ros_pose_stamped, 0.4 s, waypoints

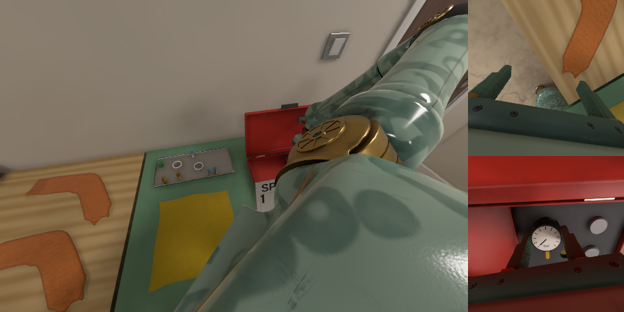R 119 -611 849, -1 1 -100, -56 -83 -1, 47. L 455 260 949, 26 0 -97, 0 -100 0, 110. Base. Head -57 48. Camera 114 -66 1360, 36 -56 -74, -84 -54 0
right_pose: {position: {x: 0.1192, y: -0.6115, z: 0.8490}, orientation: {x: -0.957, y: 0.291, z: 0.004, w: 0.004}}
right_gripper: {position: 0.0471}
left_pose: {position: {x: 0.4546, y: 0.2599, z: 0.9489}, orientation: {x: -0.991, y: -0.002, z: -0.131, w: 0.001}}
left_gripper: {position: 0.1100}
base: {forward: 0.0000, left: 0.0000, turn_left: 0.000}
head: {pan: -0.996, tilt: 0.836}

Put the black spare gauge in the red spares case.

right_pose: {position: {x: 0.1194, y: -0.6114, z: 0.8391}, orientation: {x: -0.955, y: 0.297, z: 0.004, w: 0.000}}
right_gripper: {position: 0.0372}
left_pose: {position: {x: 0.4547, y: 0.2598, z: 0.9488}, orientation: {x: -0.991, y: -0.002, z: -0.131, w: 0.001}}
base: {forward: 0.0001, left: -0.0001, turn_left: 0.000}
